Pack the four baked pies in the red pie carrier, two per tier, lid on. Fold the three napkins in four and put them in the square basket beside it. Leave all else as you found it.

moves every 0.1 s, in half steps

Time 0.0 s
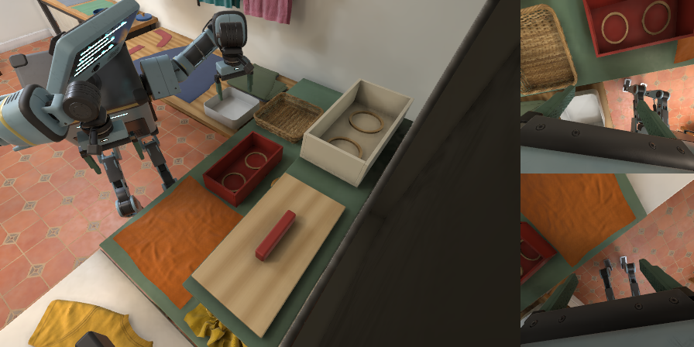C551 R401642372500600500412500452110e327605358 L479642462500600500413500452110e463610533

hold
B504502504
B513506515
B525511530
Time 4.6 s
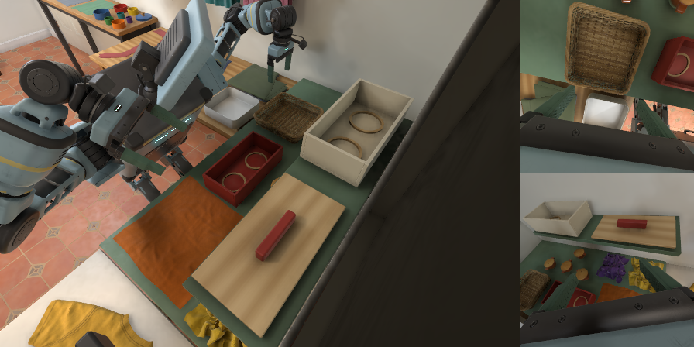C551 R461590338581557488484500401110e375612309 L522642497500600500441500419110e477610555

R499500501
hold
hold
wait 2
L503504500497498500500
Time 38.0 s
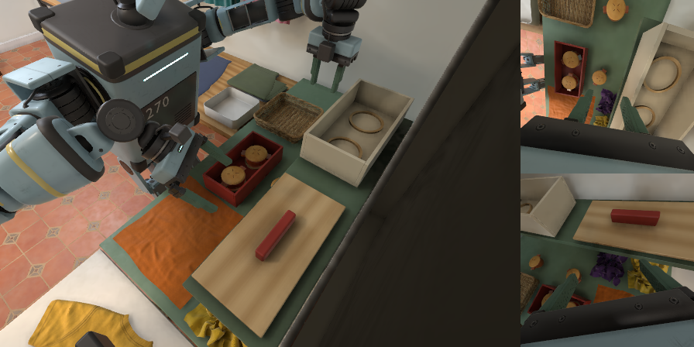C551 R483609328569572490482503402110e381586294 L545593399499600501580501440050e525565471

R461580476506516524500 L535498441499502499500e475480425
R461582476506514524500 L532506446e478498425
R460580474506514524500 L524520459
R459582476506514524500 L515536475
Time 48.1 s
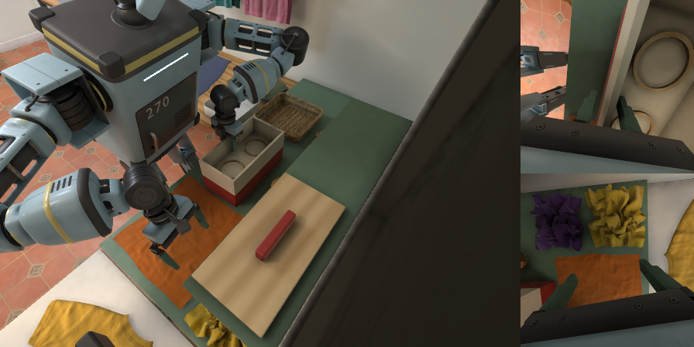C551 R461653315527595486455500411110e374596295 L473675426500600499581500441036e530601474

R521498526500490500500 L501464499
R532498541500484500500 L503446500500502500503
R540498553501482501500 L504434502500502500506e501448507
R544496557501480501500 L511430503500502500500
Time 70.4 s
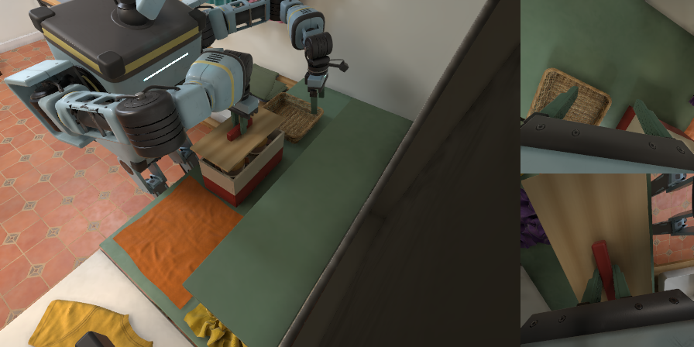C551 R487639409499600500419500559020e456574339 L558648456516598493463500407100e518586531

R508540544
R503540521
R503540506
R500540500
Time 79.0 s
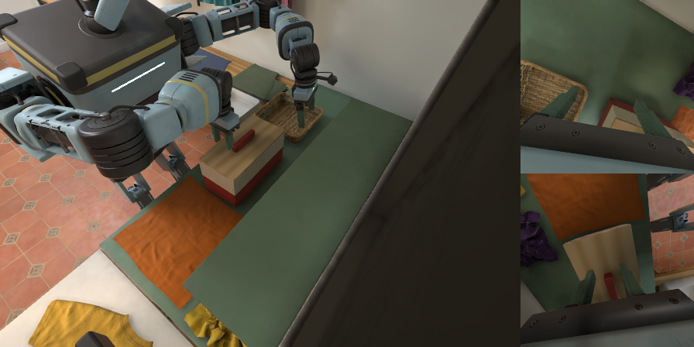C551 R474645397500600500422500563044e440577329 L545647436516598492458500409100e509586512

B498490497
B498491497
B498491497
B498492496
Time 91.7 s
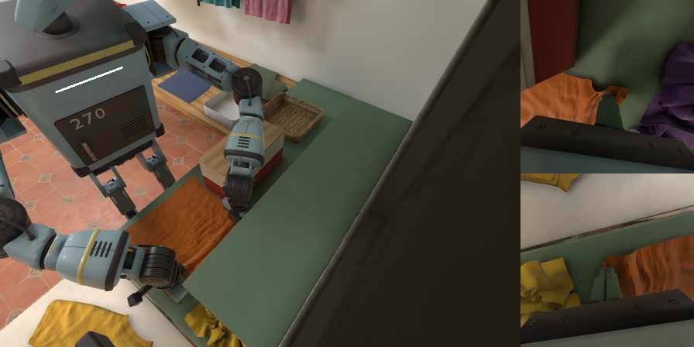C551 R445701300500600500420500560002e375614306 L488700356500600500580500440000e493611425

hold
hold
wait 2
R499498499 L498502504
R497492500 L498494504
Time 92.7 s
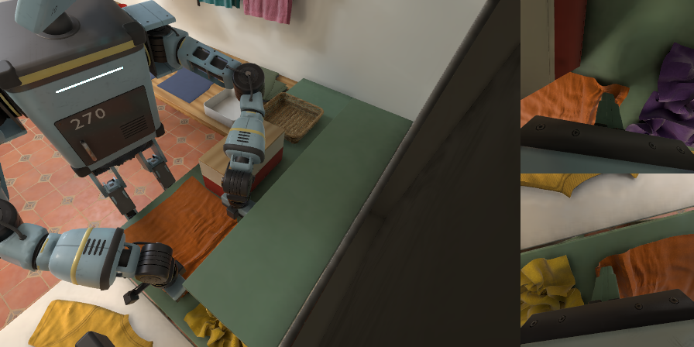C551 R445696300500600500420500560000e374611305 L488696357500600500580500440000e494607427

hold
hold
L500500500
R500500500500500500510 L500500500500500500510
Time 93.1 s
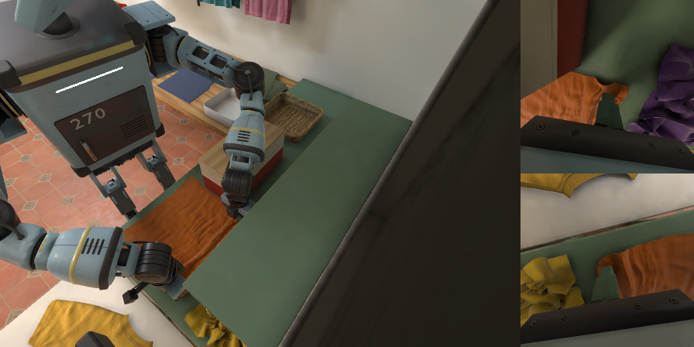C551 R444695300500600501420500560000e374610304 L488696357500600500580500440000e494607427

R500496508500500500509 L493496495500500500509
R499490517500500500525 L485490492500500500523
R493484528 L472484490
R484484539500500500532 L461482493500500500525
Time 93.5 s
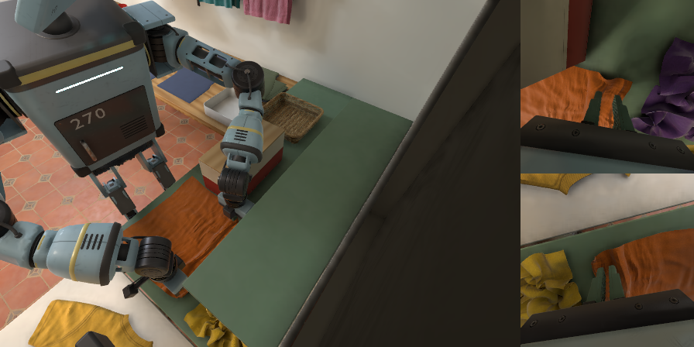C551 R444693304500600500420500560008e373609303 L484693356500600500580500440023e494606425

R470490544 L452486506
R457498542500500500540 L451496523500500500515
R453502540500502500540 L450502535
R450504540500500500540 L450502537501500501515
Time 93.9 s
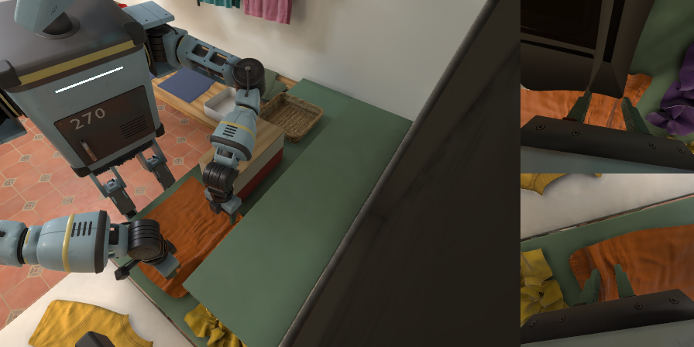C551 R436692313500600500420500560034e366606300 L474692360500600500580499440052e495604427

R452502539500500500534 L450502537
R452504539500500500528 L450504537500500500509
R457510534 L456510532
R468518527 L466518525
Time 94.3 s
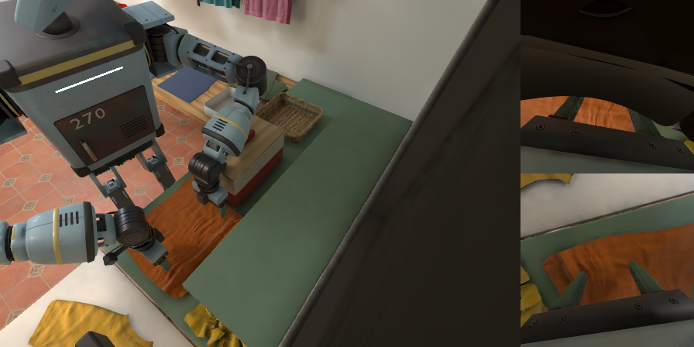C551 R426693321501600500420501560076e360606297 L463692368500600499580499440075e496604430

R481524515 L481524515e497508494
R494528505 L494528505
R500524500 L499522499
R501516499 L500516500
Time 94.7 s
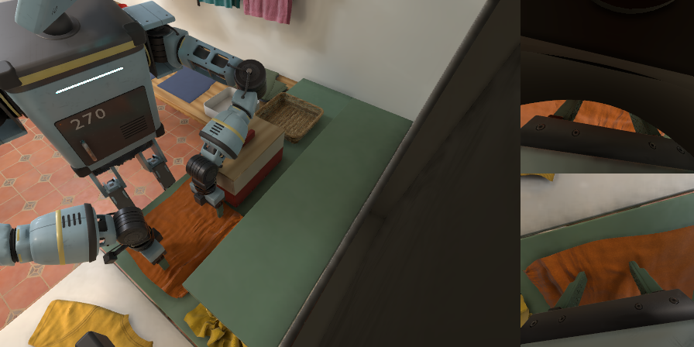C551 R424698323500600500420500560076e359609297 L461698370500600500580500440075e495607429

R500512500e507500505 L500514500
R500514500 L499514501
R500510500 L500510500
R499510501 L500508500
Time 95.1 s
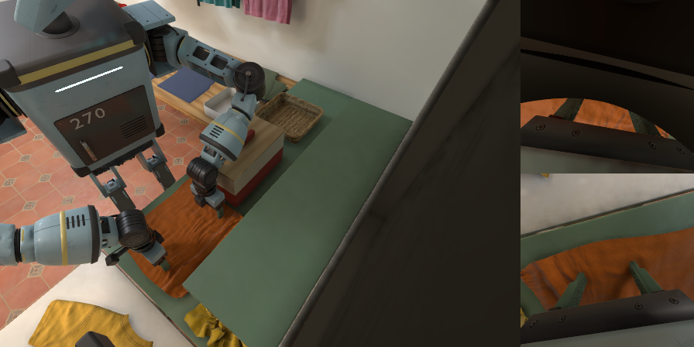C551 R423701323500600500420500560076e360610298 L461700370500600500580500440075e495608428

hold
L500504500
hold
hold
R501504499500500500494 L500504500500500500495
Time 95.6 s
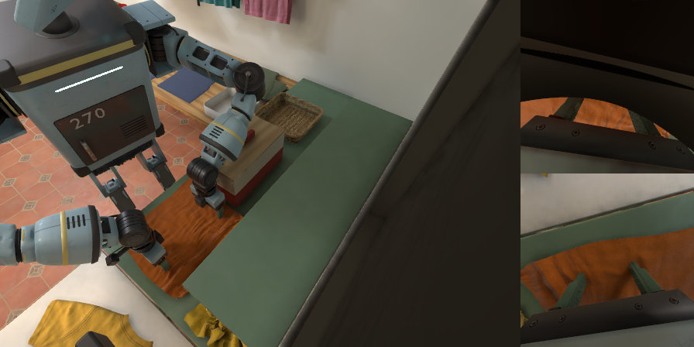C551 R423701323500600500420500560076e360610298 L461700370500600500580500440075e494608428

hold
hold
hold
R500504500500500500497 L501504499500500500497
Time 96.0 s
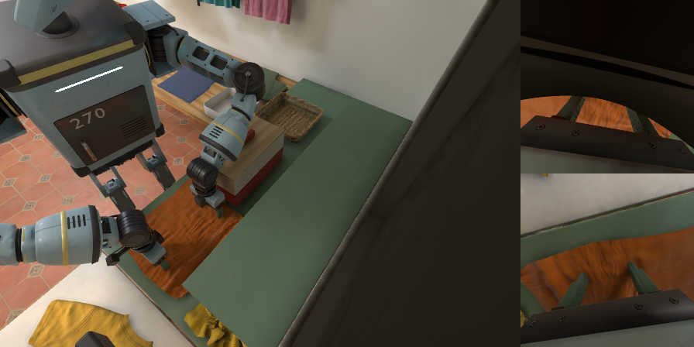C551 R424701323500600500420500560068e360610298 L461700370500600500580500440068e494608428

hold
hold
hold
R500504500500500500497 L500504500500500500495
hold
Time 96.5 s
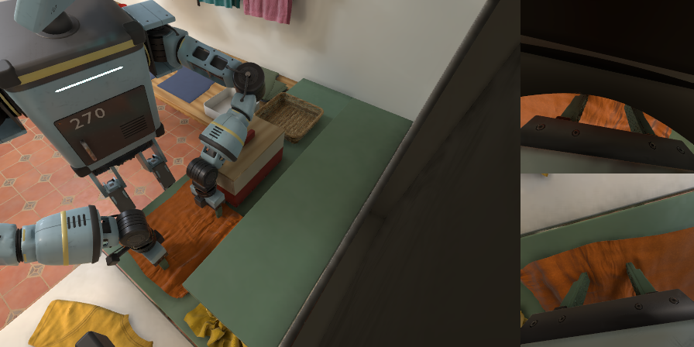C551 R424701324500600500420500560065e360610298 L461700370500600500580500440063e494608428

hold
hold
R500504500500500500496 L500504500500500500497
hold
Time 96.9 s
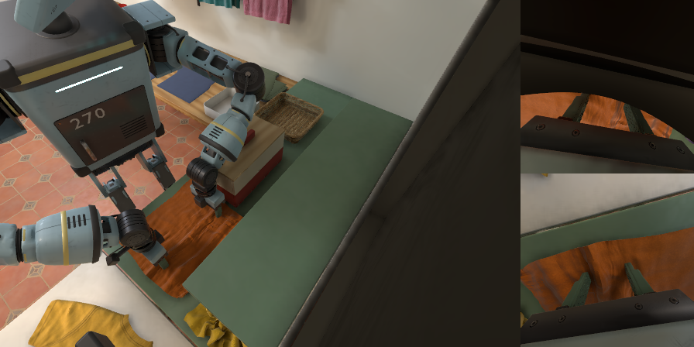C551 R424701324500600500420500560061e361610298 L461700370500600500580500440060e494608428

hold
hold
R500504497500500500496 L501504501500500500497
hold
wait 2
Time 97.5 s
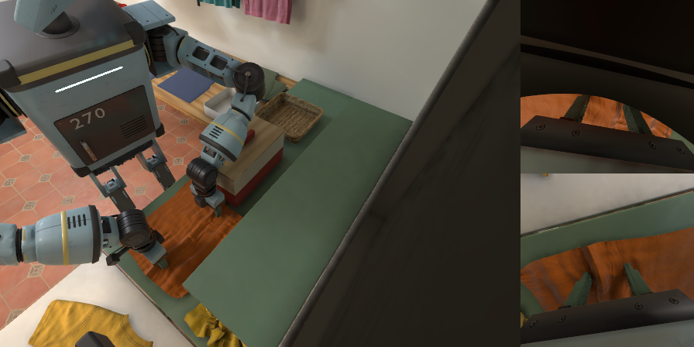C551 R424701324500600500420500560057e361610298 L461700370500600500580500440057e494608428

R500504500500502500496 L501504501500500500496
hold
hold
hold
R499504499500500500497 L501504499500500500496
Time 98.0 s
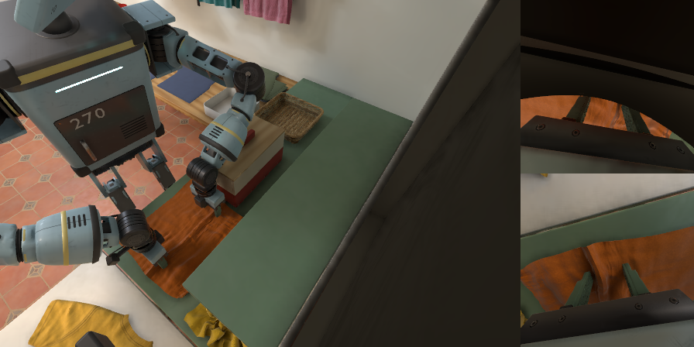C551 R424701324500600500420500560050e361610298 L461700370500600500580500440049e494608428

hold
hold
hold
R500504500500500500495 L501504501500500500497
hold
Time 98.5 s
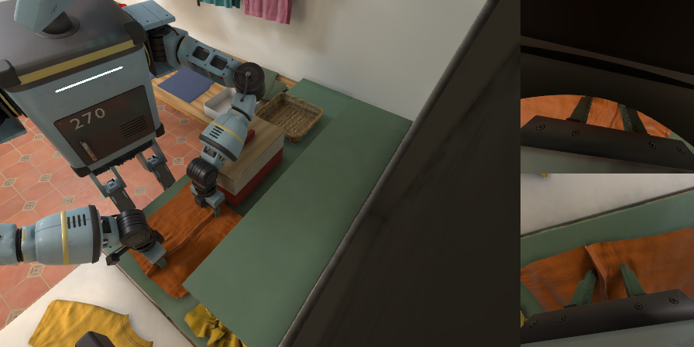C551 R424701324500600500420500560045e360610298 L461700370500600500580500440046e494608428

hold
hold
R500504497500500500497 L500504500500500500496
hold
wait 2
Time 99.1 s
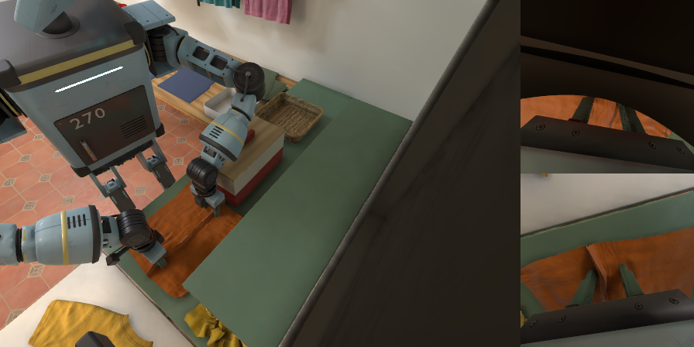C551 R424701324500600500420500560042e360610298 L461700370500600500580500440042e494608428

R500504500500500500497 L501504501500500500496
hold
hold
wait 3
R499504499500500500493 L500504500500500500494
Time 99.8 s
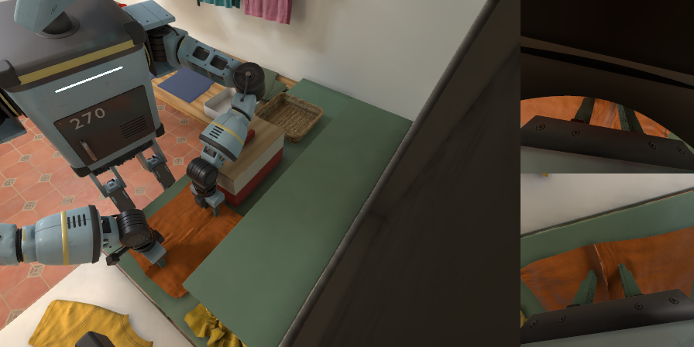C551 R424701324500600500420500560039e361610298 L461700370500600500580500440039e494608428

hold
hold
hold
R501504499500500500497 L503504500501500501496
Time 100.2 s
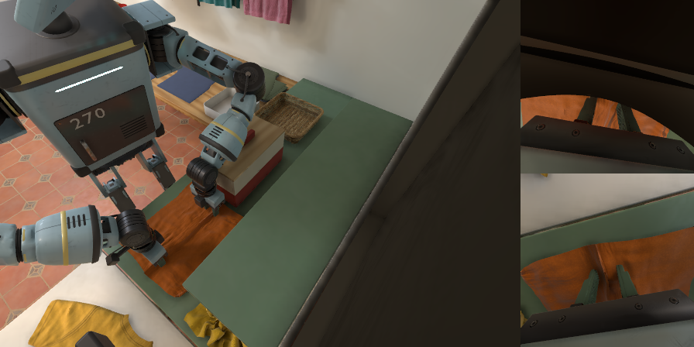C551 R423701324500600500420500560033e360610298 L460700370500600500580500440033e494608428

hold
hold
hold
R500504500500500500494 L500504500500500500495
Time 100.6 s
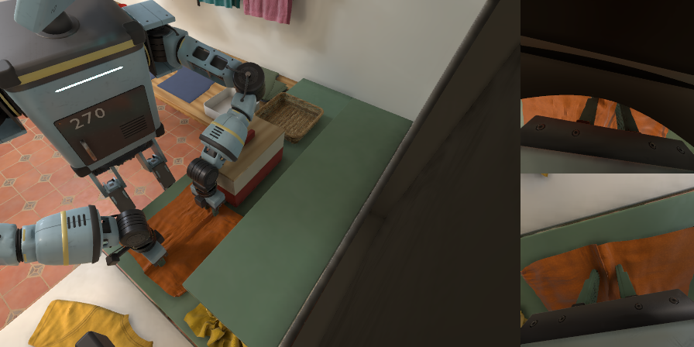C551 R424701324500600500420500560024e361610298 L461700369500600500580500440024e494608428

hold
hold
hold
R499504499500500500497 L500504503500500500496
hold
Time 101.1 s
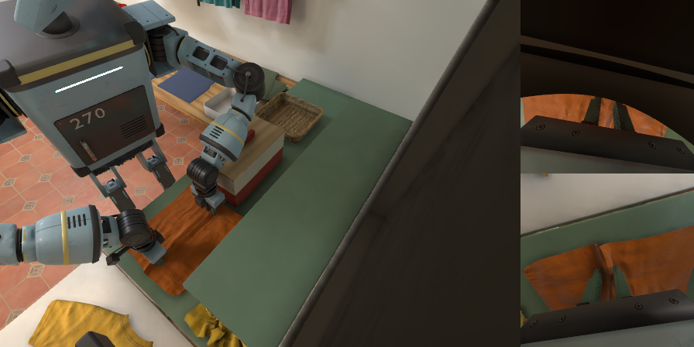C551 R424701324500600500420500560021e360610298 L461700369500600500580500440020e494608428

hold
L500504500
R500504497500500500494 L500504500501500501495
hold
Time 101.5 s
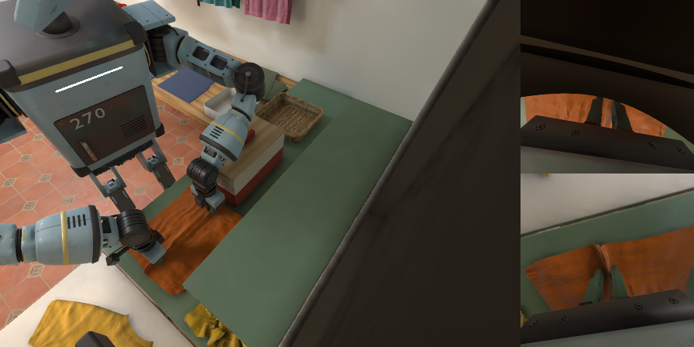C551 R424701324500600500420500560015e360610298 L461700369500600500580500440015e494608428

L501504501500500500500
hold
hold
R499504499500500500496 L501504501500500500496
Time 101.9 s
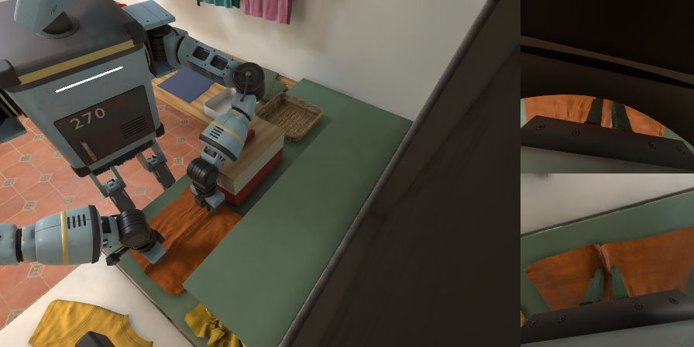C551 R424701324500600500420500560011e360610298 L461700369500600500580500440012e494608428

hold
hold
R499504499500500500494 L501504501501500499494
R499504499500500500494 L501504501501500499494
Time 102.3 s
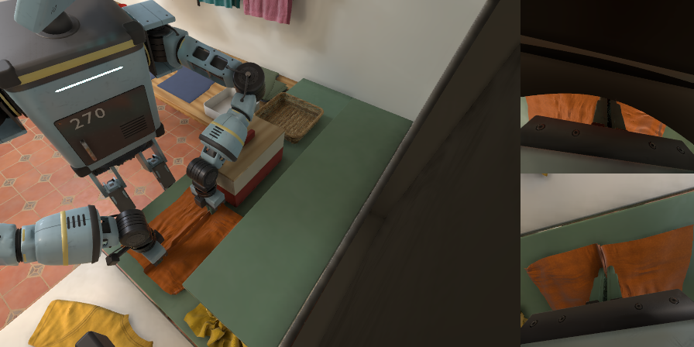C551 R424701324500600500420500560003e360610298 L461700369500600500580500440002e494608428

R500504497 L501504501500500500495
hold
hold
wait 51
R500498497 L501498501
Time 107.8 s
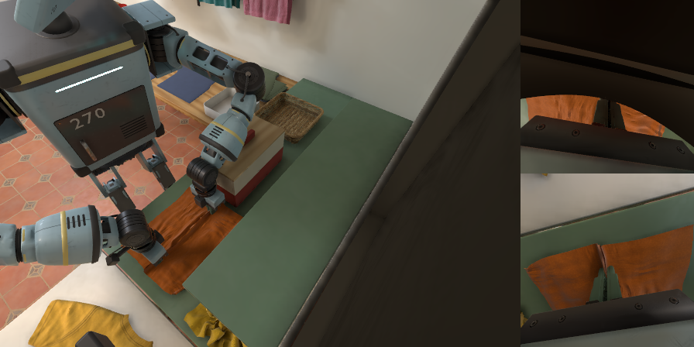C551 R424701324500600500420500560003e360610298 L461700369500600499580500440002e494608428

R500492497 L500492500
R500482497 L500484500
R499476499 L500478500
R499474499 L499474499
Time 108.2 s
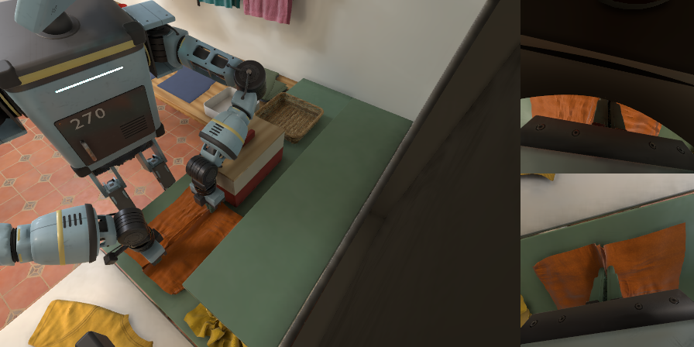C551 R424697323501600500420501560003e359608297 L461697369500600500580500440002e495606429

R499474499 L499474499
R500470497 L499470499
R500464497 L499462499
R500456497 L499454499
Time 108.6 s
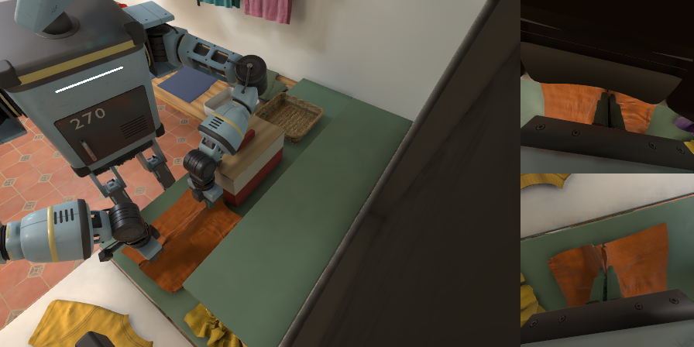C551 R424690323500600500420500560003e358604296 L460690369500600500580500440002e496603430

R502450496 L501450499
R502448496 L500448497501500501500
R502448496 L500448497
R502448496 L499450499e501466501
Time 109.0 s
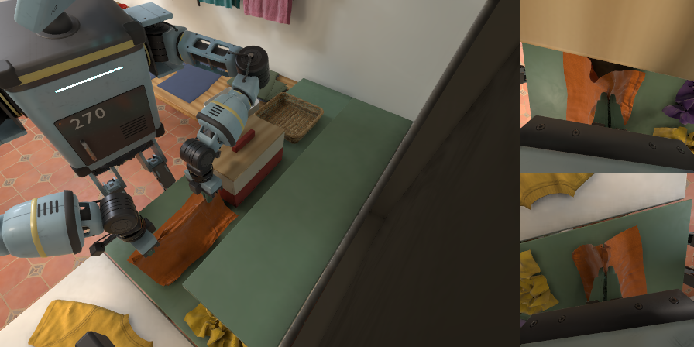C551 R424679322501600500420501560003e356598295 L460679368500600500580500440002e497597431

R502450496 L500448497
R502448496e497466497 L500448497
R502450496 L500450497
R502448496 L500450497
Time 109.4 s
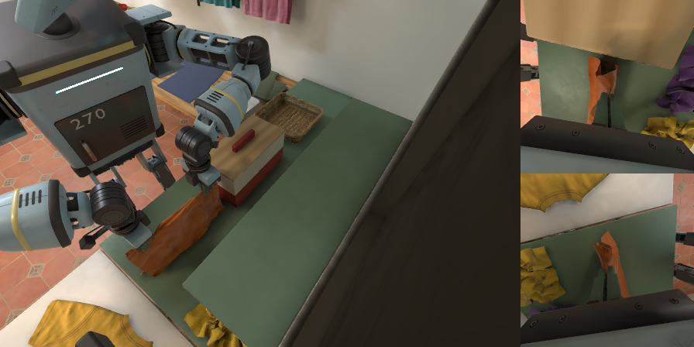C551 R424668321500600500420500560003e355592294 L460667368500600500580500440002e498590432

R502448496 L500448497
R499460496 L500460500
R500472497 L500472500
R501486499 L500486500
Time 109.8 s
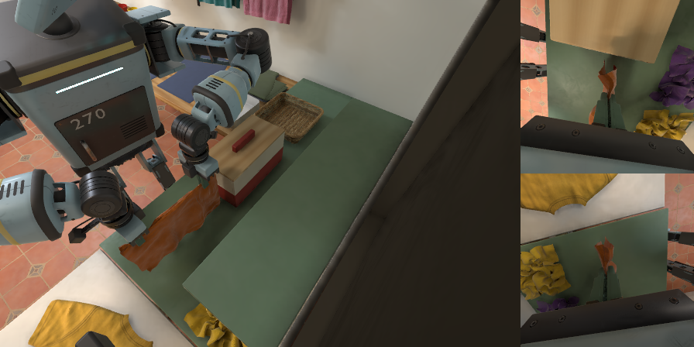C551 R425658320501600500420500560003e354587294 L460658367500600500580500440002e498586433

hold
R500500500
hold
hold
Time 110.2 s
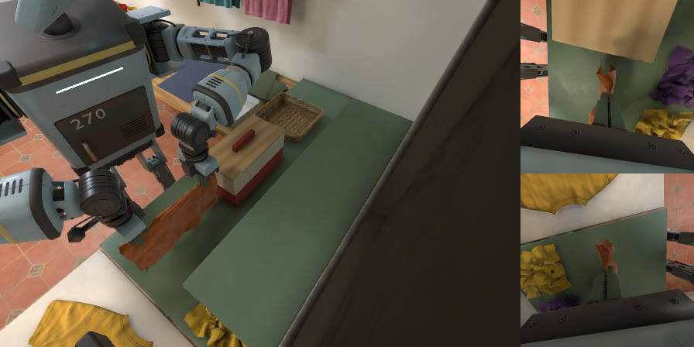C551 R425658320500600500420500560003e354587294 L460658367500600500580500440002e498585433

hold
L499502499
hold
hold
